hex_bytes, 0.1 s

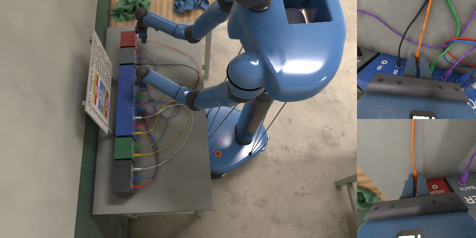R -306 1439 1134, -11 99 0, 4 0 -100, 11. L -295 1442 794, -16 98 15, 3 15 -99, 12. Base. Camera 2343, -6 92 38, 100 6 0

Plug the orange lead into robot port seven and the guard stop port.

7D77FA803800800800FF37D580380480B7F8800FED800800800
